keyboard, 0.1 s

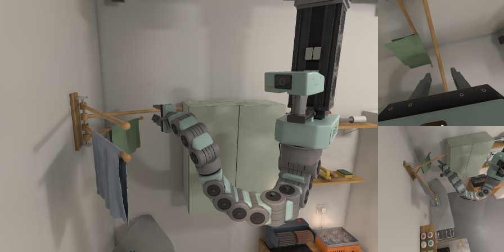R -145 185 1041, -51 0 86, 0 -100 0, 56. Base. Camera 1916, 0 23 97, 100 0 0

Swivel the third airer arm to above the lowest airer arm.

> a2 w8
